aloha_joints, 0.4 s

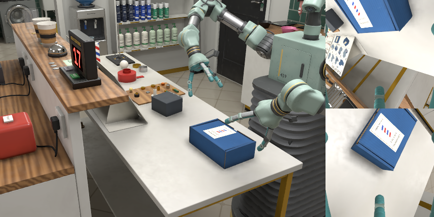R joints 137 46 -146 112 -29 47 168, 445 -144 999, 0 69 -72, 98 16 16, 142, tips 0 -82 147, 71 41 147, -71 41 147. L joints 74 55 -57 96 -94 94 108, 513 204 982, 7 -69 -72, -8 72 -69, 142, tips 0 82 147, 71 -41 147, -71 -41 147. Torso joints 282. Base. Camera 1263 981 1531, -43 -80 -42, -88 47 0
[1.300, 0.960, -1.001, 1.678, -1.649, 1.649, 1.877, 1.00, 0.000, 0.082, 0.147, 0.071, -0.041, 0.147, -0.071, -0.041, 0.147, 2.392, 0.801, -2.553, 1.958, -0.508, 0.818, 2.926, 1.00, 0.000, -0.082, 0.147, 0.071, 0.041, 0.147, -0.071, 0.041, 0.147, 0.282, 0.000, 0.000, 0.000]

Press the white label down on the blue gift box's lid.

done
